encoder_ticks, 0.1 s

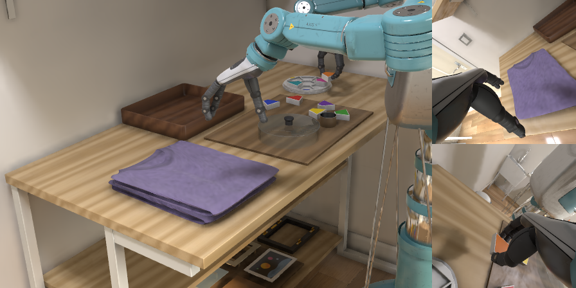R joints 46 55 -53 78 92 -106 -133, 357 -383 98, 0 0 -100, -87 49 0, 36, tips 15 18 124, 21 69 125, 4 69 126. L joints 20 85 -25 123 57 -56 43, 430 390 233, 0 0 -100, -100 0 0, 96, tips 15 12 123, 21 -106 124, 4 -106 125. Torso joints 386. Base. Camera 55 1531 698, 32 -86 -40, -94 -33 -4
2568,2669,1449,2935,3096,838,538,36,15,18,124,21,69,125,4,69,126,2278,3014,1765,3444,2693,1409,2541,96,15,12,123,21,-106,124,4,-106,125,386,0,0,2048

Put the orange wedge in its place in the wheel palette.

2544,2689,1491,2894,3142,888,620,21,16,36,121,21,59,122,4,62,123,2278,3015,1765,3444,2693,1409,2541,96,15,12,123,21,-106,124,4,-106,125,386,0,0,2048
